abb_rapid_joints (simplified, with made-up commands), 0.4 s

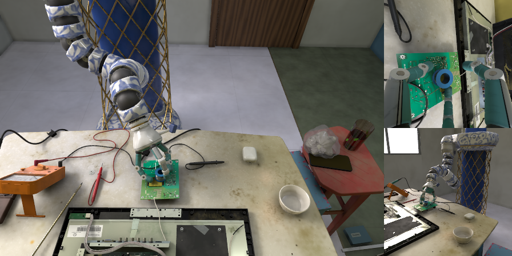R joints -21 11 -28 28 -45 -31 32, 757 241 55, 60 41 -69, 77 -53 36, 65, tips 0 -41 146, 36 20 147, -34 20 146. Torso joints 301. Camera 1216 318 749, -68 2 -73, 0 100 2
MoveAbsJ [-21.0,10.9,-28.1,28.5,-45.2,-31.2,31.7], v10, fine, tool0;
g_MoveTo 64.9;
Set_thumb [0.0,-41.0,146.5];
Set_index [35.6,20.3,146.8];
Set_middle [-33.7,20.4,145.9];
Set_torso [300.5];

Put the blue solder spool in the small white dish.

MoveAbsJ [-20.9,10.8,-28.1,28.4,-45.0,-31.1,31.7], v10, fine, tool0;
g_MoveTo 48.6;
Set_thumb [0.0,-32.0,146.5];
Set_index [27.0,15.8,146.9];
Set_middle [-27.6,16.2,146.5];
